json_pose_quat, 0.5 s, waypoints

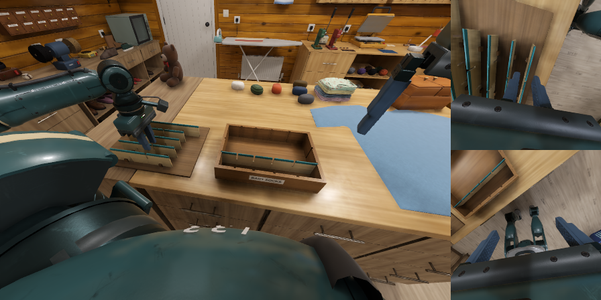R 350 -97 330, 0 0 -100, 0 -100 0, 110. L 275 444 118, 0 -1 -100, -93 -37 0, 24. Base. Head 32 46. Camera 98 42 457, 59 36 -72, 52 -85 0
{"right": {"position": [0.350, -0.097, 0.330], "rotation": [0.001, -1.000, 0.001, 0.000], "gripper": 0.110}, "left": {"position": [0.275, 0.444, 0.118], "rotation": [0.002, 0.827, -0.563, 0.003], "gripper": 0.024}, "base": [0.000, 0.000, 0.000], "head": [0.551, 0.801]}

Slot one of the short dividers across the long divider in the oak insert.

{"right": {"rotation": [0.001, -1.000, 0.000, 0.000]}, "left": {"position": [0.245, 0.498, 0.095], "rotation": [0.001, 0.827, -0.563, 0.001]}}
